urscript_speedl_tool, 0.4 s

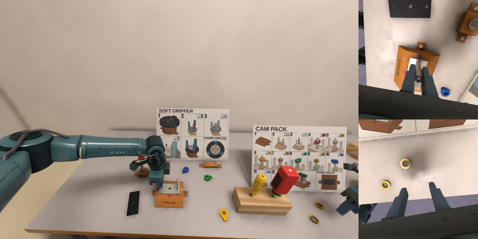R 615 524 236, 1 100 0, 100 -1 9, 45. L -79 512 335, 2 100 3, 3 -3 100, 14. Base. Head 3 31. Camera 595, 0 51 86, 100 0 0

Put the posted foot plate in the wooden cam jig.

speedl(in_tool([0.000, 0.000, 0.000, 0.00, 0.00, 0.00]), a=5) # right
rq_move(151) # right
speedl(in_tool([-0.004, 0.006, 0.004, 0.04, 0.03, 0.00]), a=5) # left
rq_move(239) # left
set_base([0.000, 0.000, 0.000])
set_head([0.00, 0.00])
